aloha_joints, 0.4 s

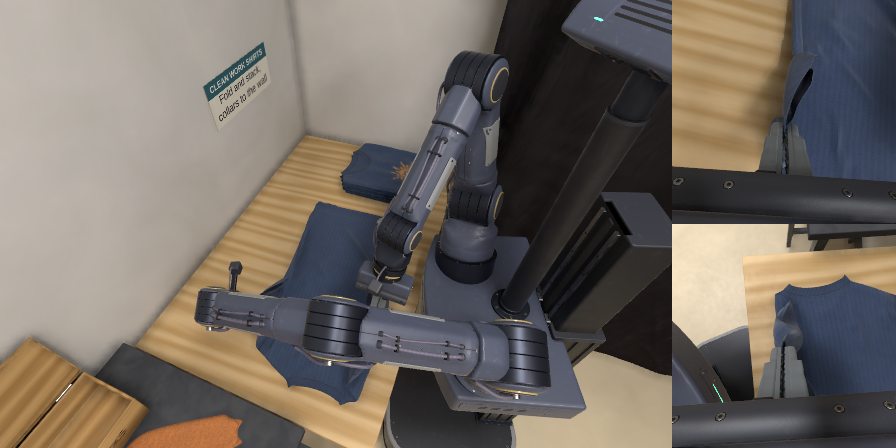R joints -61 28 -12 120 -7 28 -18, 307 87 241, 17 30 -94, 95 -31 7, 2. L joints -3 69 7 51 6 67 -93, 618 16 135, -12 -52 -85, -99 14 6, 3. Torso joints 580. Base. Camera 328 483 980, 9 -67 -74, -100 -9 -5
[-0.061, 1.200, 0.116, 0.884, 0.112, 1.163, -1.616, 0.03, -1.056, 0.488, -0.213, 2.095, -0.122, 0.489, -0.322, 0.02, 0.580, 0.000, 0.000, 0.000]

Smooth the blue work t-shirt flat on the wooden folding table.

[-0.061, 1.201, 0.116, 0.883, 0.112, 1.164, -1.616, 0.00, -1.202, 0.514, -0.236, 2.177, -0.152, 0.399, -0.191, 0.00, 0.580, 0.000, 0.000, 0.001]
